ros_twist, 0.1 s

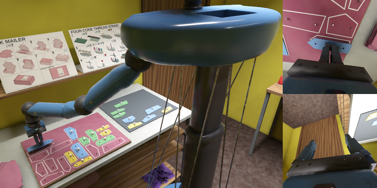R 341 -490 172, 57 0 -82, 0 100 0, 94. L 474 647 61, 0 0 -100, -13 99 1, 11. Base. Camera -618 621 846, 76 -45 -46, -52 -86 -2

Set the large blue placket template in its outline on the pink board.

right_twist: {linear: {x: 0.000, y: 0.000, z: 0.000}, angular: {x: 0.00, y: 0.00, z: 0.00}}
right_gripper: {position: 0.094}
left_twist: {linear: {x: -0.001, y: 0.009, z: -0.040}, angular: {x: 0.00, y: 0.00, z: 0.00}}
left_gripper: {position: 0.000}
cmd_vel: {linear: {x: 0.000, y: 0.000}, angular: {z: 0.00}}
